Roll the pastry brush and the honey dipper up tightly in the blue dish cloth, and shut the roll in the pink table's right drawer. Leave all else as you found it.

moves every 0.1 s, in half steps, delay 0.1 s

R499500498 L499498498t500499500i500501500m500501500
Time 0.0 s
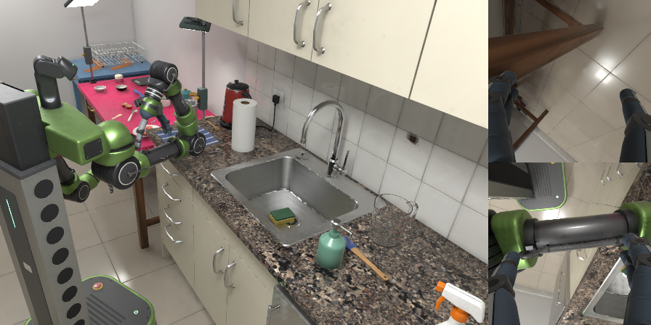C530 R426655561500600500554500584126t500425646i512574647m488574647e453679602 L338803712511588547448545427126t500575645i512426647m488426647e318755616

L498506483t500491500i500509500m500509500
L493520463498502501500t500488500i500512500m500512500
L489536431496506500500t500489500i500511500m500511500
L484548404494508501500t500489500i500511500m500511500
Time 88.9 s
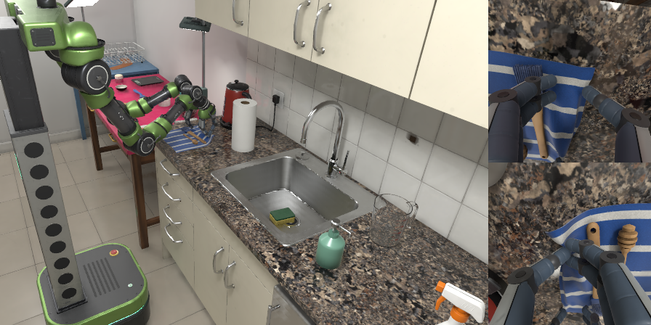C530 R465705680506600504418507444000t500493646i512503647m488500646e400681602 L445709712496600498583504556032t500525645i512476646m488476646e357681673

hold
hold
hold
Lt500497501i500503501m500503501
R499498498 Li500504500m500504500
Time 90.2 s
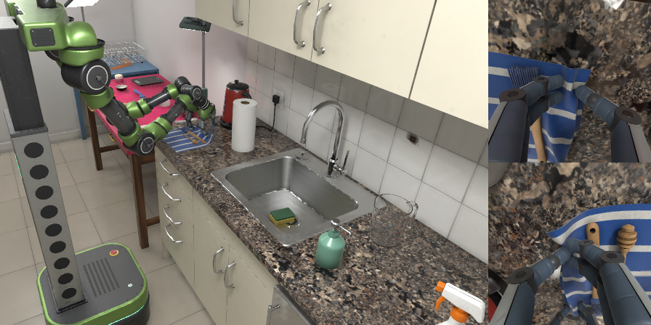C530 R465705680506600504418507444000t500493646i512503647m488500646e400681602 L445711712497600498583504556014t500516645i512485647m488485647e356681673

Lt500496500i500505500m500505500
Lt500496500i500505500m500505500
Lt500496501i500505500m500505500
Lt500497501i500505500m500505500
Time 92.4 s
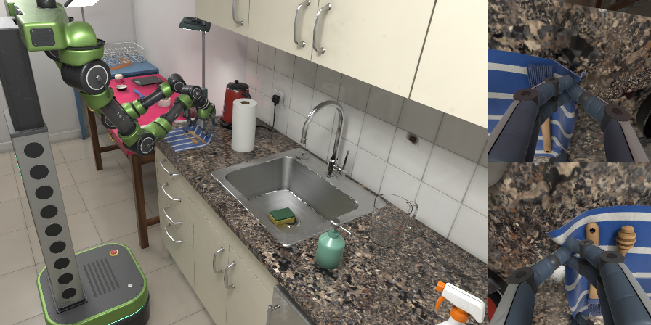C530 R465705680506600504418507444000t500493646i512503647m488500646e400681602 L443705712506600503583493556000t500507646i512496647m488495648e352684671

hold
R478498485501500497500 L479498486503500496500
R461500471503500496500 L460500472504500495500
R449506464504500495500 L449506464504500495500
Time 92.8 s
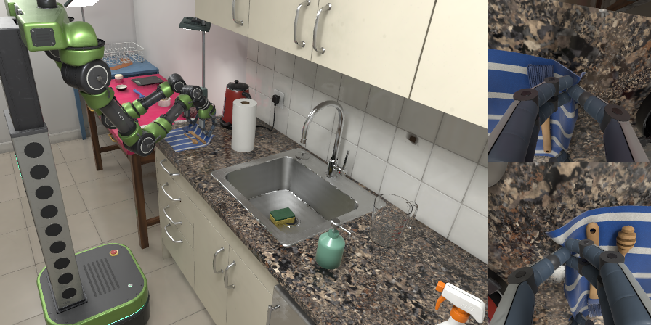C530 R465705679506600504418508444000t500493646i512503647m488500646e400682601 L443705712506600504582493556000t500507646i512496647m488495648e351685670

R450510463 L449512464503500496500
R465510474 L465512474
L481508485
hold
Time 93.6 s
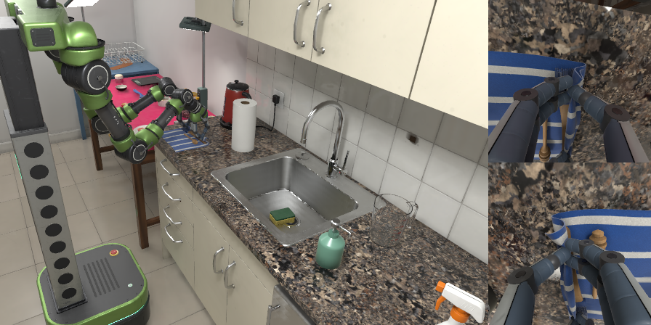C530 R457706674508599506418510444000t500493646i512503647m488500646e394686594 L435707706508600505582490556000t500507646i512496647m488495647e342689666

hold
R496500497
hold
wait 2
R499498498497500504500 L500498500497500504500
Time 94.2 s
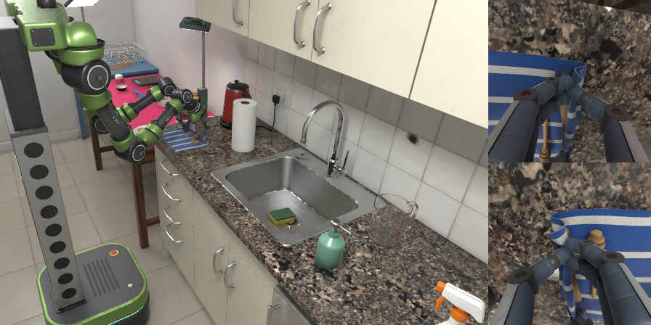C530 R456706674508599506418510444000t500493646i512503647m488500646e393687594 L434707706508600505582490556000t500507646i512496647m488495647e342689666

R500496500493500508500t500503498i500498498m500501499 L500496500493500508500t500496498i500502498m500503498
R503494501488500516500t500492499i500510499m500513500 L501496502492500514500t500508499i500491499m500491499
R503494501485500519500t500485500i500517500m500520501 L501494502489500517500t500516499i500483499m500483499
R503492501486500521500t500483501i500520500m500517501 L503494501487500518500t500518500i500482500m500482500
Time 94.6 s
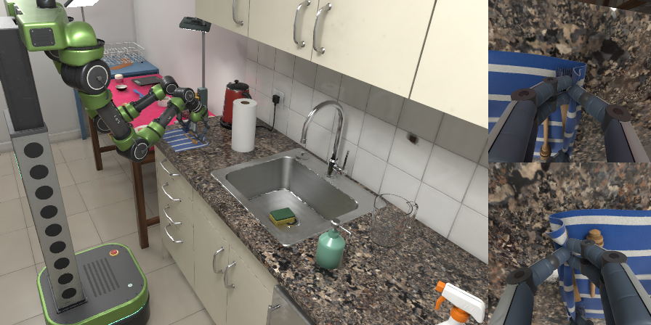C530 R456706674503600502417503444000t500490645i512506646m488505646e395685596 L434706706503600502583496556000t500509645i512493646m488493647e344688667

R501492502485500522500t500489500i500514500m500514500 L502492499485500519500t500512500i500487500m500487500
R500494500483500523500t500495500i500507500 L502492499485500519500i500494500m500494500
R499494498482500526500t500499500i500502500 L499494498486500521500t500501500
R495498496480500529500m500502500 L497496499482500526500
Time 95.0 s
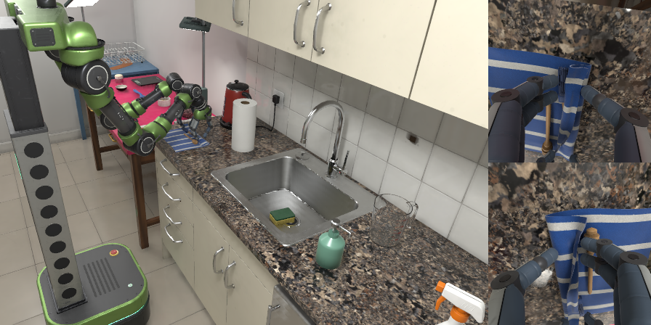C530 R457706674490599493418488444029t500476645i512523647m488521646e400681602 L435706706492600494582509556029t500524645i512478647m488478647e351685670

R492498493479500532500 L494498497480500529500
R481500485482500526500 L485498490480500529500
R470498478489500517500 L477498483484500525500
R460492472497500504500 L463494474
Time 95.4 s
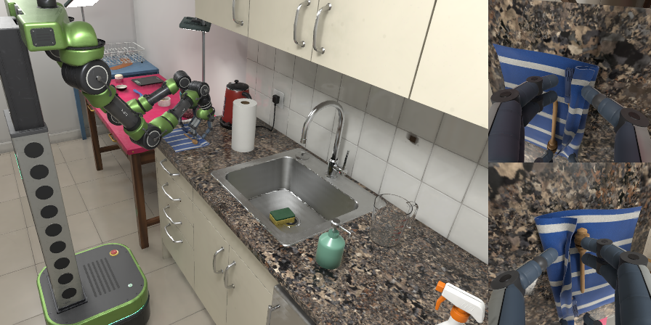C530 R455706673475595483421469447029t500476646i512523647m488523646e406676607 L433705705477596484579528554030t500524645i512477647m488477647e358681674

R453486469505500493500 L455488468498500501500
R452478467513500482500 L450480463510500485500
R448476463520500473500 L448474463518500474500
R433482452520500471500 L433480452522500470500
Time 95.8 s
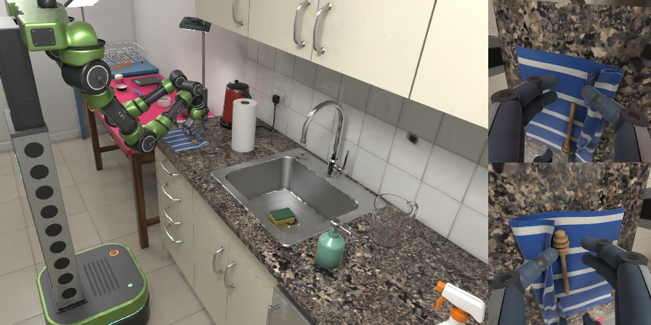C530 R448703668479597486420474446029t500476646i512523647m488523646e401680603 L427704701477596485579527554030t500524645i512477647m488477647e355683672

R417494440520500471500 L417492440521500468500
R410504435518500474500 L407502434520500471500
R416506439515500478500 L409506438518500474500
R442504456510500485500 L435504456
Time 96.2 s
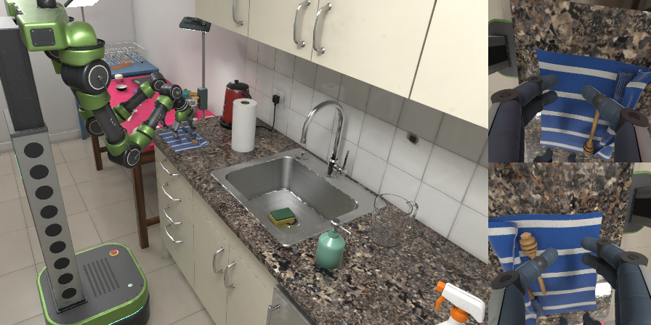C530 R435703660495600497417494444029t500476646i512523647m488523646e388689589 L414702692495600496582506556030t500524645i512477647m488477647e336691663

R469502476
R489502492 L489502492
L499502498500500500500
hold
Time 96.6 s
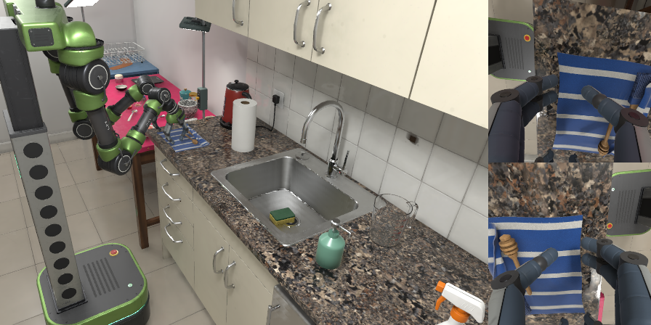C530 R430703656500600500417500444029t500476646i512523647m488523646e382692580 L408703688500600500583500556030t500524645i512477647m488477647e324694658

hold
R500518500 L506518503498500501500
R506538503498500501500 L515538510499500503500
R507548505 L517548511
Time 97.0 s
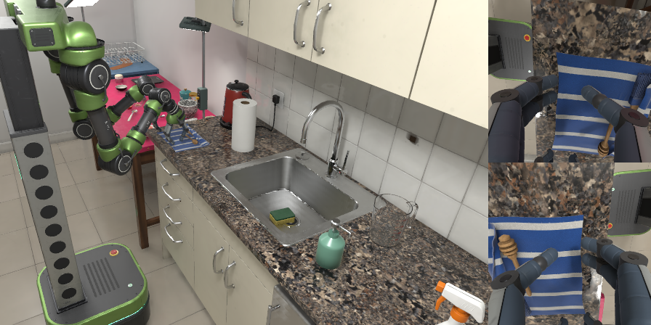C530 R430704656500600500417500444029t500476646i512523647m488523646e382692580 L409704688500600499583501556030t500524645i512477647m488477647e324694658

R506544503 L511542508499500503500
R500528500 L504528503
hold
hold
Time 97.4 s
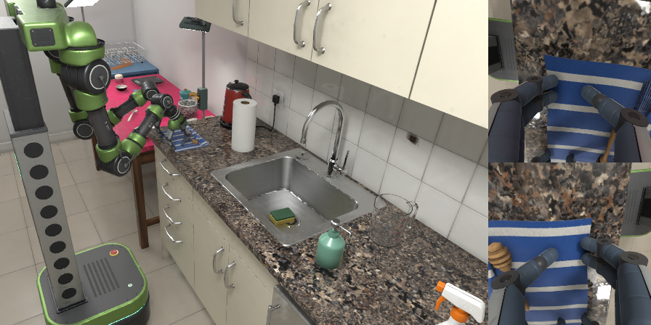C530 R431711657499600499417499444029t500477645i512523647m488523646e381693578 L411711690498600499583502556029t500524645i512477647m488477647e324694658

hold
R499504498
hold
Rt500505500i500495500m500496500 Lt500496500i500505500m500505500
hold
Ri500495500m500496500 Lt500496500
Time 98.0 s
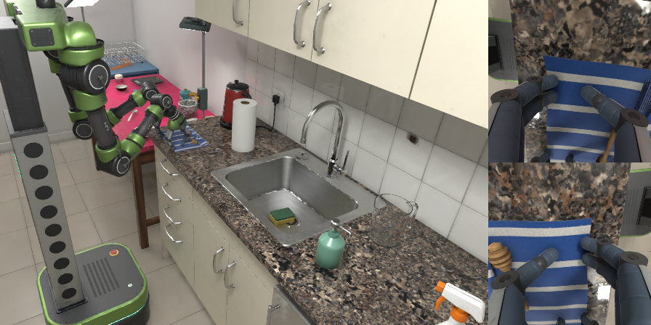C530 R431711657500600500417499444028t500477645i512522647m488522646e381693578 L411711690499600499583502556028t500523645i512478646m488478647e323694658

Rt500504500i500495500m500496500 Lt500496500i500505500m500505500
Rt500504500i500495500m500496500 Lt500496500i500505500m500505500
Ri500495500m500496500
Rt500504500i500495500m500496500 Lt500496500i500504500m500505500
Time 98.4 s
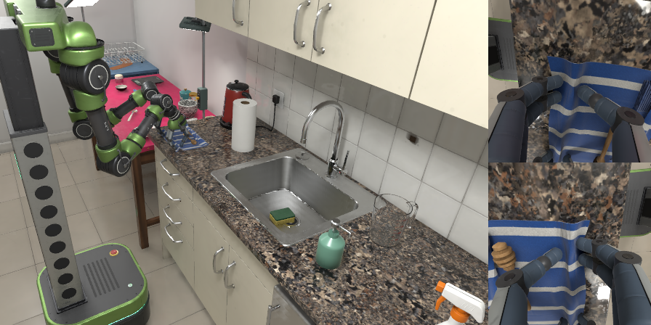C530 R431711657500600500417499444017t500483645i512516646m488517646e381693578 L411711690499600499583502556017t500518645i512484646m488484646e323694658

Rt500504500i500495500m500496500 Lt500496500i500504500m500505500
Ri500496500m500496500 Li500504500
Rt500503500i500496500m500496500 Lt500496500i500504500m500505500
Rt500503501i500496501m500496501 Li500504500m500504500
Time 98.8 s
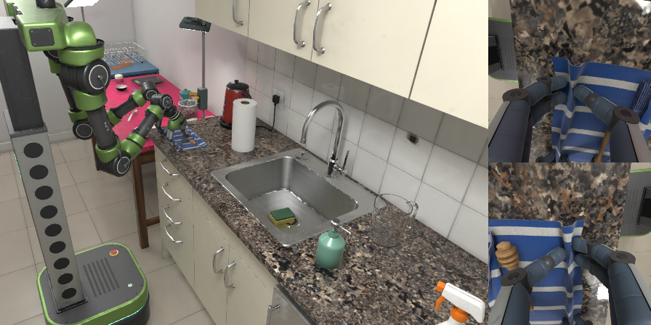C530 R431711657499600499417499444007t500487645i512510646m488513646e381693578 L411711690499600499583502556008t500514645i512489646m488489646e323694658

Rt500503501i500496501m500496501 Lt500497500i500504500m500504500
Rt500503501i500496501m500496501 Lt500497500i500504500m500504500
Rt500504500i500495500m500495500 Lt500497500i500504500m500504500
Rt500505500i500494500m500495500 Lt500497501i500504501m500504501
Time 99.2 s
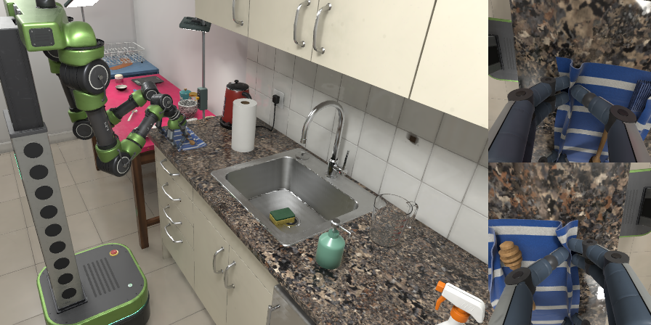C530 R431711657499600499417499444000t500490645i512506647m488508647e381693578 L411711690499600499583502556000t500510645i512493646m488494646e323694658

Rt500505500m500494500 Lt500497501i500504501m500504501
Rt500501499i500498499m500496499 Lt500496500i500505500m500505500
Rt500506498i500494498m500495498 Lt500494499
Rt500510495i500491496m500493496 Lt500495498i500504498m500505498
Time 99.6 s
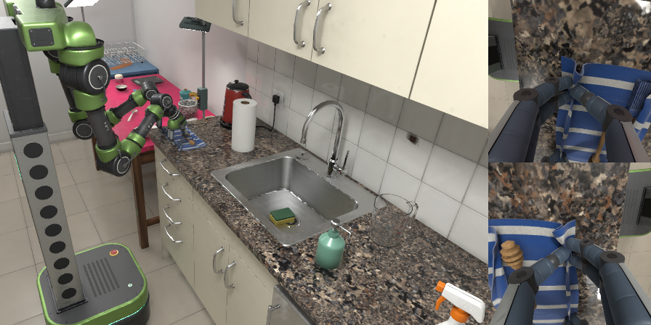C530 R431711657499600500417499444000t500491646i512504648m488504648e381693578 L411711690499600499583502556000t500509646i512496648m488496648e324694658

Rt500511495m500492496 Lt500492496i500507497m500507497
Rt500511496i500491496 Lt500490495i500508496m500509496
Rm500493497
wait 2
R503492501497500504500 L502490504499500503500
R506480503495500507500 L506478506496500505500
R511468508495500507500 L511466508495500507500
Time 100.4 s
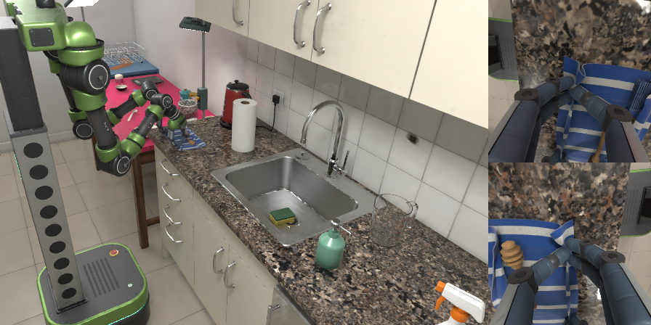C530 R431710657499600499417499444000t500492646i512504648m488504647e381693579 L411711690498600499583502556000t500509646i512497647m488497647e324694658

R511460508495500507500 L511460508495500507500t500490496
R506470503 L507468505
R503480501
hold
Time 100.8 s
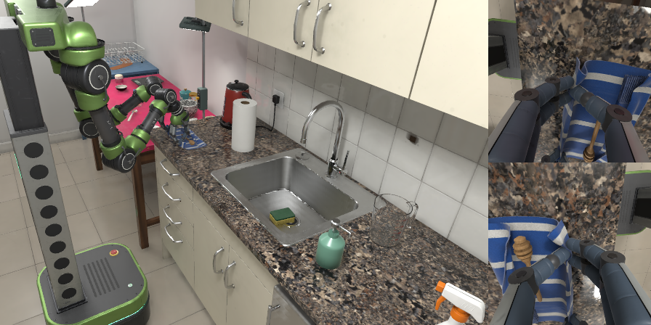C530 R433706658495600497417494444000t500492646i512504648m488504647e385691584 L413705691495600496583507556000t500509646i512497647m488497647e330692661

hold
hold
hold
hold
hold
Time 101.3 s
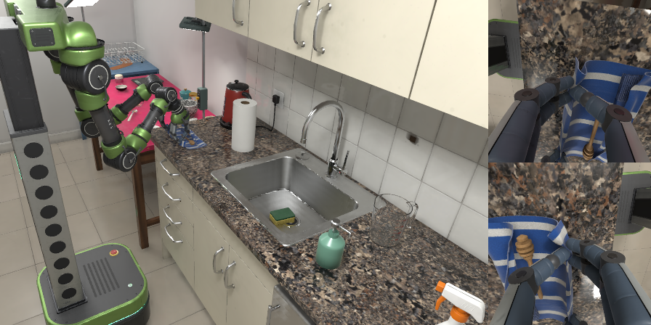C530 R433705658494600496417493444000t500492646i512504648m488504647e385691585 L413705691494600496583507556000t500509646i512497647m488497647e331692661

R502500499
hold
hold
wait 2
R513482507502500499500 L511480508501500497500
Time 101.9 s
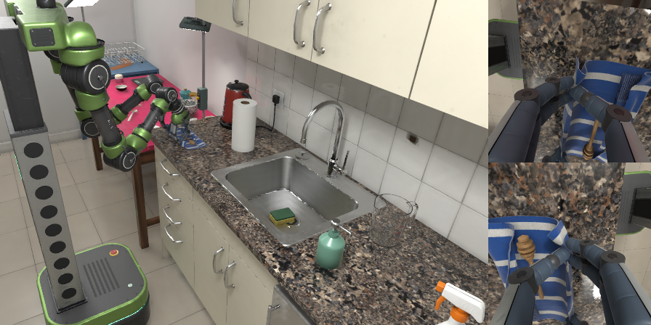C530 R433705658494600496417493444000t500492646i512504648m488504647e385691585 L413705691494600496583507556000t500509646i512497647m488497647e331692661

R526462518503500496500 L526462518503500496500
R543448529 L544446531
R555446538500500500500 L556444540500500500500
R568452545496500505500 L568452549496500505500
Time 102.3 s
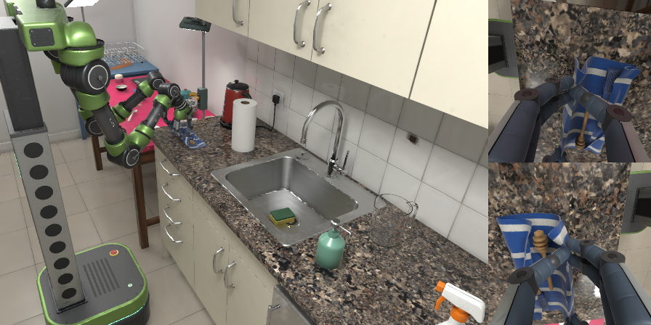C530 R438699661496600497417495444000t500492646i512504648m488504647e388689589 L418699694496600497583505556000t500509646i512497647m488497648e336691663

R575464550494500510500 L575464555494500510500
R580484554492500514500 L579484557492500514500
R580506554488500516500 L579506557489500517500
R573528551487500518500 L574530553487500518500
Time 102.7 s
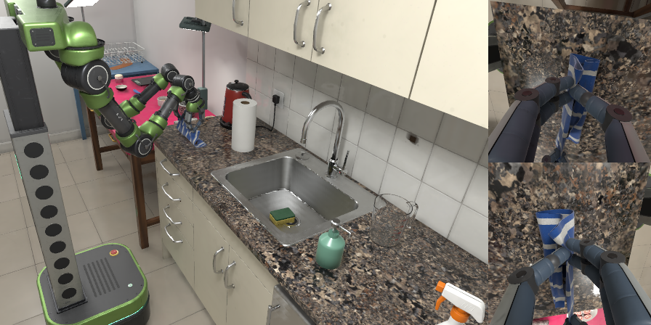C530 R450695670490599493418488444000t500492646i512504648m488504647e398683601 L430694703490599493582512556000t500509646i512497647m488497648e352684670

R566546546487500518500 L567546548486500517500
R554556537490500515500 L552556537490500515500
R539558526494500510500 L540558528
R527552517 L527554517497500504500
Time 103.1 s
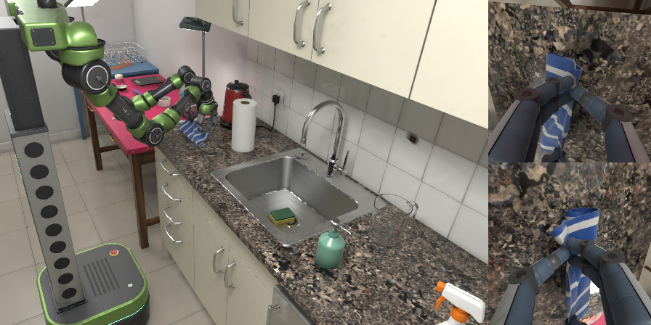C530 R461702677480597486420476446000t500492646i512504648m488504647e408674610 L441701710480597486580525554000t500509646i512497647m488497648e363676677

R517544511 L517546511
R509530504 L510530506
hold
hold
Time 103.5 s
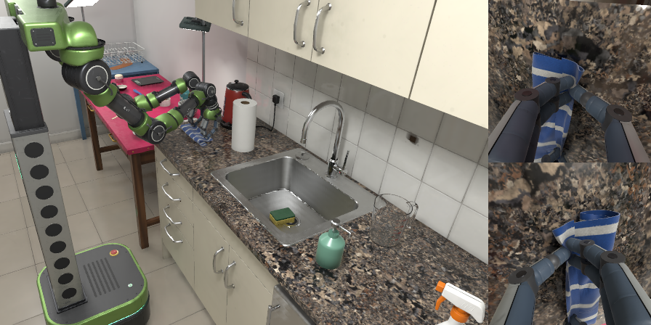C530 R464708679479597486420474446000t500492646i512504648m488504647e410672611 L444708712479597485580526554000t500509646i512497647m488497648e366674678

R499502498
L497500499
hold
R499498498t500508496i500493497m500495497 L497498499t500492496i500505497m500506497
R499494498501500497500t500499498i500503498m500504499 L497494499502500499500t500501499i500496499m500496499
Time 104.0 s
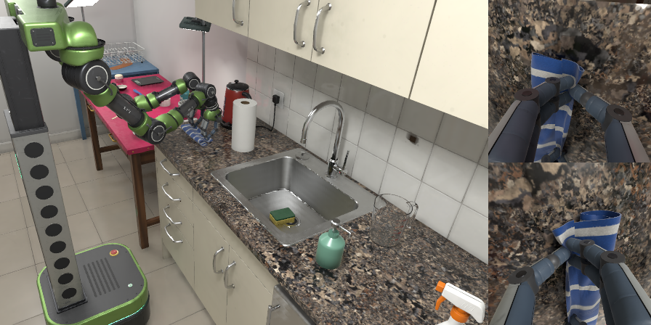C530 R464709679479597486420474446000t500492646i512504648m488504647e410672611 L444709712479597485580526554000t500509646i512497647m488497648e365675678

R498492496503500496500t500489499i500514499m500514499 L497492499503500496500t500511499i500485499m500485499
R496490497503500494500t500485500i500517499m500517500 L496490497504500495500t500515500i500482500m500482499
R496490497503500494500t500485500i500517500m500516500 L498490496503500494500t500514500i500484500m500484500
R496488497503500494500t500492500i500509500m500509500 L498488496504500495500t500507500m500491500
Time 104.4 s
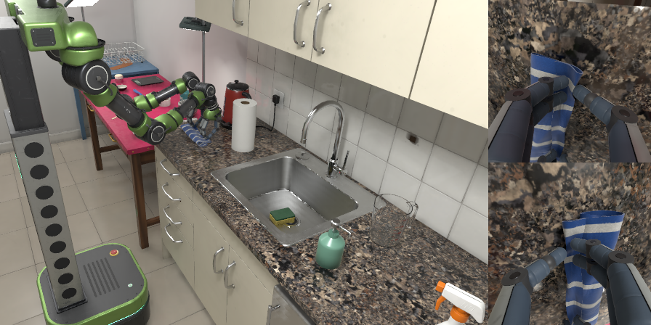C530 R464708679480597487420476445012t500484645i512513646m488513646e410672610 L444708713480597486580524554012t500516645i512487646m488487646e365675678

R496486497505500493500 L498488496503500494500i500496500
R496480497507500492500 L496486497503500494500
R492468493509500488500 L495480496506500490500
R487452484513502482500 L492464493512500484500
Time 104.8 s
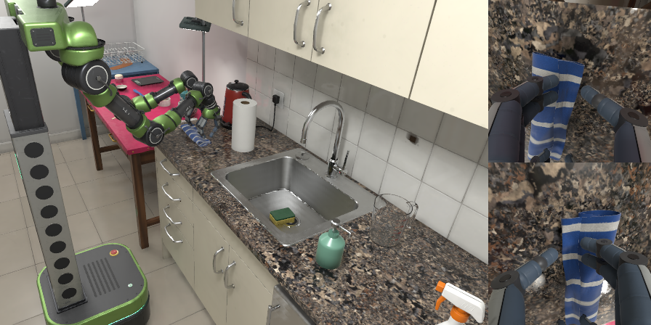C530 R464706679484598489419481445028t500476645i512522646m488522646e408674609 L444706712483598488581520555028t500523645i512478646m488478646e363676677

R474434464512508480500 L489458481515492481500
R462418439510518481500 L487460459515480482500
R451412419510524485500 L486470441514472483500
R450414413508526489500 L487478434511466487500
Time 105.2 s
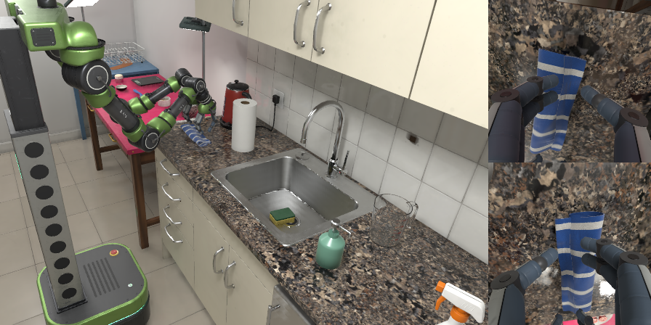C530 R461697675494600496415493447029t500476645i512522646m488522646e404679605 L443701710493600495580509559028t500523645i512478646m488478646e359680674

R459432429505522493500 L490484444509472491500
R475458454502514495500 L494490464506482494500
hold
R494494494
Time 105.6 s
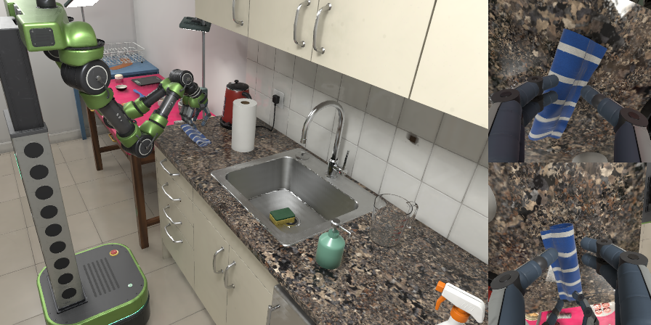C530 R454685663500600501409500458029t500476645i512522646m488522646e399683600 L441698701500600500570500571028t500523645i512478646m488478646e356683668

L499498498500498500500
hold
hold
hold
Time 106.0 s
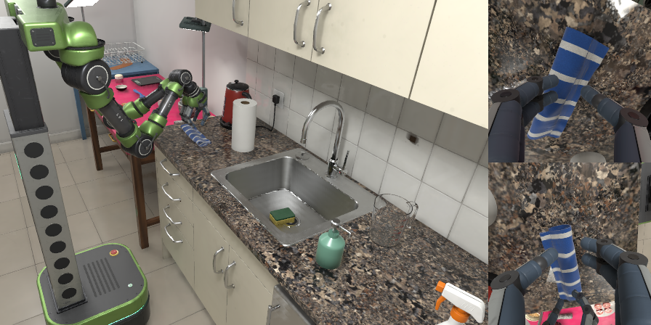C530 R454685662500600500409500459029t500476645i512522646m488522646e399683600 L441698701500600500569500572028t500523645i512478646m488478646e356683667

R499498498
L499500498
L498500496
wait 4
L497508499t500496500i500504500m500505500
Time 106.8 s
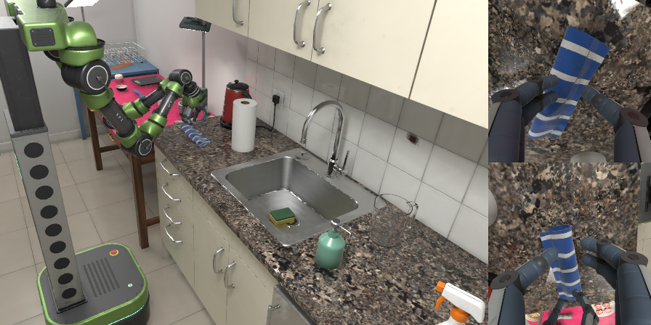C530 R454685662500600500409500459029t500476645i512522646m488522646e399683600 L441698700500600500569500572028t500523645i512478646m488478646e356683667

L495516498
L494524497t500496500i500505500
L493528495t500496500i500505500m500505500
L493528495t500496500i500504500
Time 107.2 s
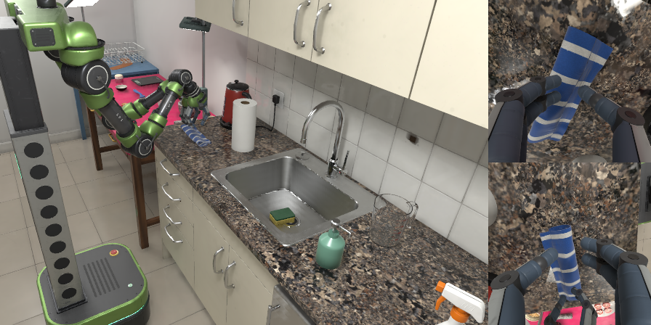C530 R454685662500600500409500459029t500476645i512522646m488522646e399683600 L441700700500600500569500572020t500519645i512482646m488482646e355683667

L493528495t500498500i500501500m500502500
L496524497t500495498i500504499m500504499
L498520496t500499500i500501500m500501500
L499518498t500496499i500503499m500503499
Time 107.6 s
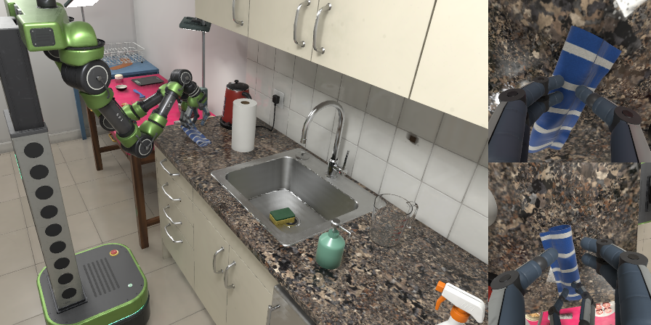C530 R454685662500600500409500459029t500476645i512522646m488522646e399683600 L440705700500600500569500572012t500515645i512485646m488486646e352685666

L499516498t500501501i500500501m500500501
Lt500499500i500501500m500502500
Lt500501501i500500501m500499501
L497500499m500499500
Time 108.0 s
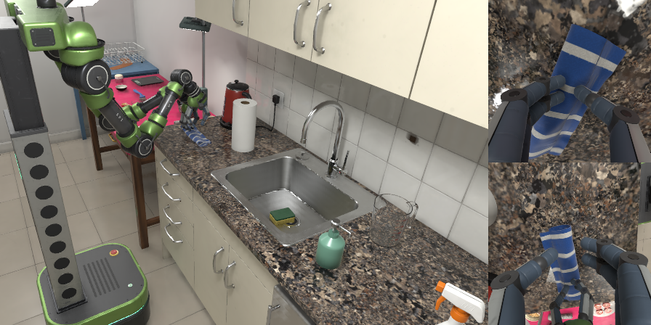C530 R454685662500600500409500459029t500476645i512522646m488522646e399683600 L440708700500600500569500572010t500514645i512486646m488487647e351685666

Lt500501501
Lt500501501
hold
Lt500501500
L492500507
L483500523t500502500
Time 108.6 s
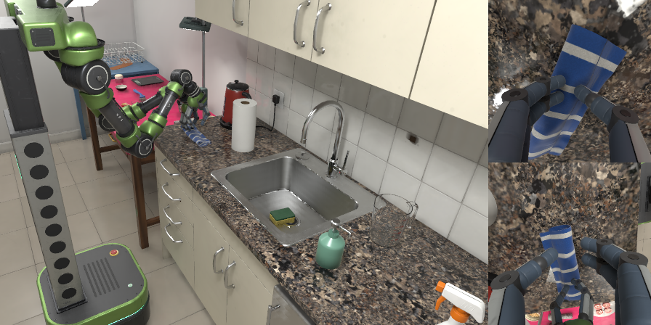C530 R454685662500600500409500459029t500476645i512522646m488522646e399683600 L440708700500600500569500572011t500514645i512486647m488486647e351685666

L472500540
L463500552
L457500560
L457500562
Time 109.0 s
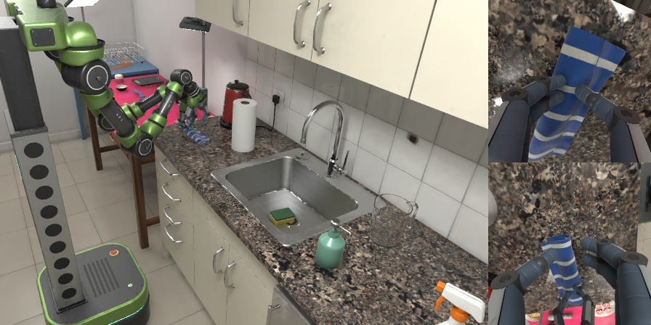C530 R454685662500600500409500459029t500476645i512522646m488522646e399683600 L436708706500600500569500572012t500516645i512486647m488486647e349686667

L457500562
L458500564
L456500565
L456500565t500500501
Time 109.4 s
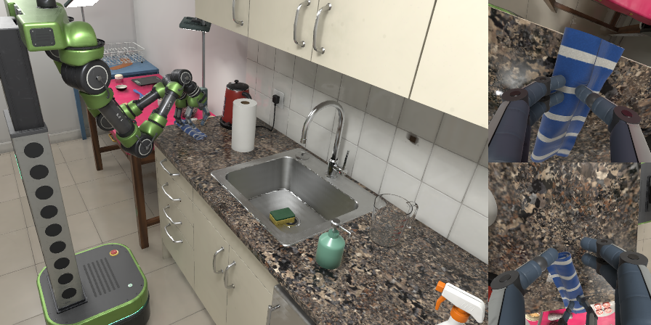C530 R454685662500600500409500459029t500476645i512522646m488522646e399683600 L430708716500600500569500572012t500516645i512486647m488486647e346687670

L461496558
L468490545
L476470527502498499500
L480440509505494497500
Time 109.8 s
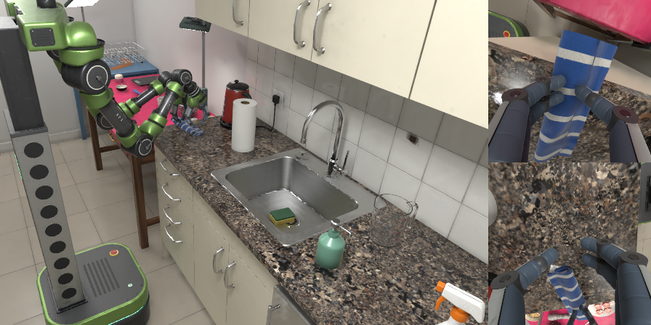C530 R454685662500600500409500459029t500476645i512522646m488522646e399683600 L424707726500600500569500572012t500516646i512486647m488486647e344687673

L480414493510486492500t500500499
L474404482515476490500
L469408476518470488500
L468416474520468487500
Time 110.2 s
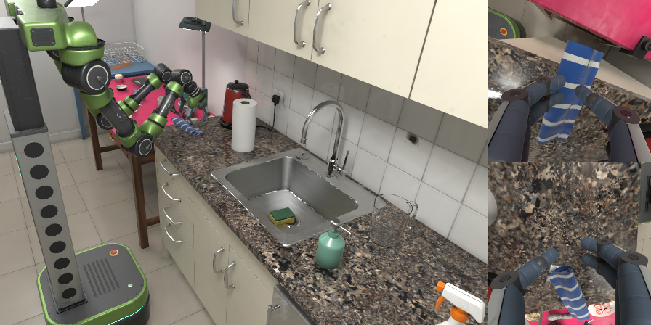C530 R454685662500600500409500459029t500476645i512522646m488522646e399683600 L420694725504600506562493578012t500515645i512486647m488486647e344687673

L473436480517474489500
L483460486
hold
hold
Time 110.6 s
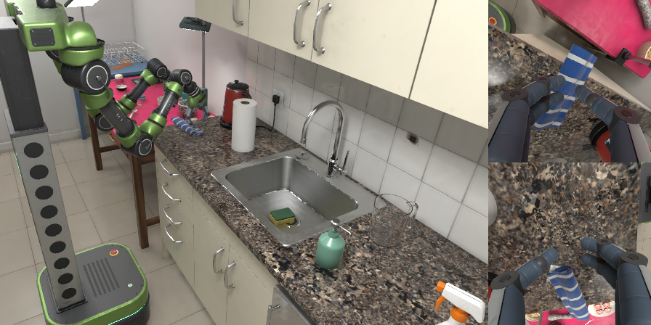C530 R454685662500600500409500459029t500476645i512522646m488522646e399683600 L417685723509599515551483584012t500516645i512486647m488486647e343688670

hold
hold
B500500501
B500503508
B499507522
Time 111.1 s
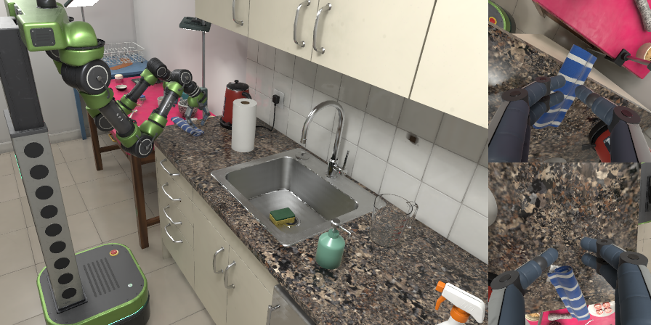C530 R454685663500600500409500459029t500476645i512522646m488522646e399683600 L417684723509598515551483585012t500516645i512486647m488486647e343688670

B498512538
B497517552
B497521562
B497523568
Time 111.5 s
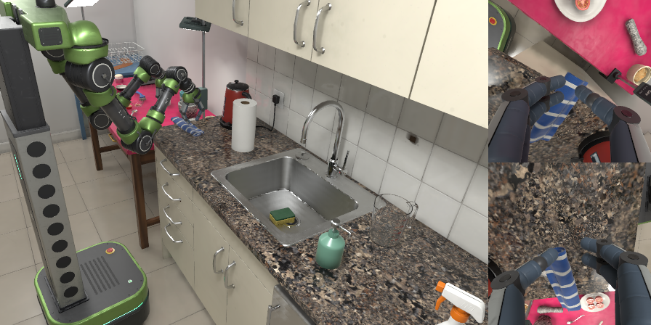C530 R444685678500600500414500450029t500476645i512522646m488522646e395683611 L401684734507598516542483589012t500516645i512486647m488486647e333688675

B496523571
B496522570
B496520565
B497518556
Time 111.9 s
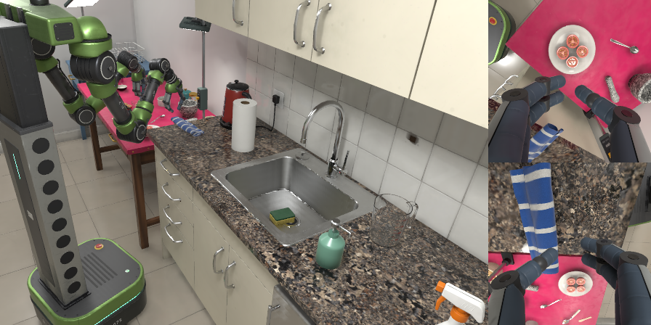C530 R417685709500600500426500433029t500476645i512522646m488522646e384683632 L363685755504599517522483596012t500516645i512486647m488486647e309688682

B498514545
B499510530
B500504514
hold
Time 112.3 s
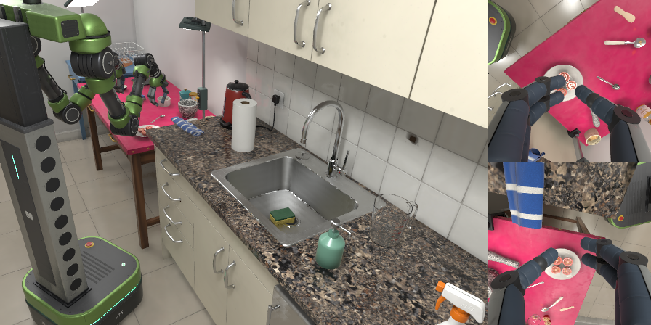C530 R396684725501600500436500423029t500476645i512522646m488522646e374683644 L336685763502599517509483598012t500516645i512486647m488486647e293688683

hold
hold
hold
hold
